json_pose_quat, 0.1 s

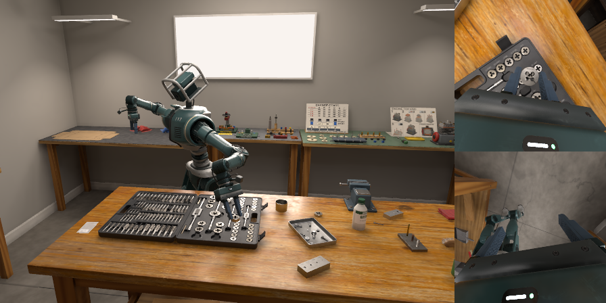R 301 -368 241, 0 1 -100, 0 -100 -1, 110. L 165 835 113, -5 51 -86, 99 11 0, 36. Base. Camera 753 1894 756, -44 -85 -29, -89 46 -1
{"right": {"position": [0.301, -0.368, 0.241], "rotation": [0.003, -1.000, 0.000, 0.000], "gripper": 0.110}, "left": {"position": [0.165, 0.835, 0.113], "rotation": [0.198, -0.643, -0.718, -0.180], "gripper": 0.036}, "base": [0.000, 0.000, 0.000]}

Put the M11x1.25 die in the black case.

{"left": {"position": [0.202, 0.828, 0.111], "rotation": [0.182, -0.700, -0.662, -0.196], "gripper": 0.027}}
